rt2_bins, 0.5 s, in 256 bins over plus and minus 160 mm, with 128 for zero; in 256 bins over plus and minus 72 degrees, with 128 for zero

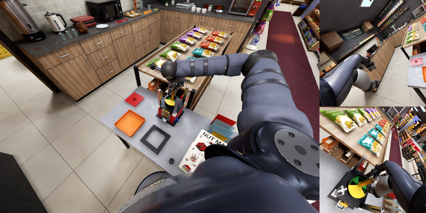R 518 -331 281, 0 -1 -100, 49 -87 0, 27, tips 14 25 124, 23 67 125, 5 67 125, -10 41 60, -22 41 55. L 460 371 473, 51 -25 -82, -74 35 -57, 35, tips 15 -22 124, 24 -71 125, 7 -71 125, -10 -40 66, -22 -39 59. Base. Head -27 52. Camera 118 -33 736, 55 -28 -79, -45 -89 0

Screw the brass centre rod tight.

0 128 128 128 129 128 226 181 128 128 128 128 128 128 129 129 128 128 128 130 129 128 130 128 128 128 128 128 128 164 128 128 128 128 128 128 128 128 128 128 128 128 128 128 128 128 128 128 128 128
